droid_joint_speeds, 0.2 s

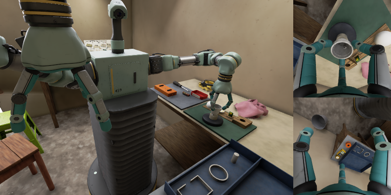R joints 129 45 -95 91 -119 146 82, 443 -275 334, 0 0 -100, 0 100 0, 142, tips 0 -82 147, 71 41 147, -71 41 147. L joints 106 77 -95 119 -123 120 160, 376 402 109, 0 0 -100, -93 37 0, 55, tips 0 35 147, 31 -18 146, -31 -18 147. Torso joints 255. Base. Camera 715 -288 489, -74 50 -46, 55 83 3

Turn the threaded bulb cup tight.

[0.00, 0.00, 0.00, 0.00, 0.00, 0.00, 0.00, 0.00, 0.000, 0.000, 0.000, 0.000, 0.000, 0.000, 0.000, 0.000, 0.000, -0.01, 0.00, 0.00, 0.00, 0.00, -0.01, 0.00, 0.75, 0.000, -0.070, -0.023, -0.088, 0.049, -0.036, 0.087, 0.048, -0.036, 0.000, 0.000, 0.000, 0.00]
